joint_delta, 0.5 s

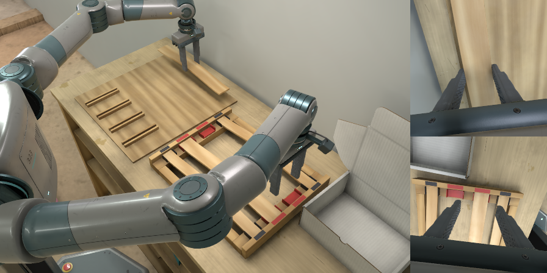R joints 106 21 -107 67 -72 86 -74, 738 -149 209, 0 -1 -100, -89 -46 0, 72. L joints 88 65 -91 70 -90 86 -58, 625 618 85, 0 0 -100, -90 -44 0, 52. Torso joints 725. Base. Camera 432 -721 1033, 12 69 -72, 97 -22 -5

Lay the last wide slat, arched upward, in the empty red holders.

R500500503499498503500500 L537452496619504533672490 T499 B500500500
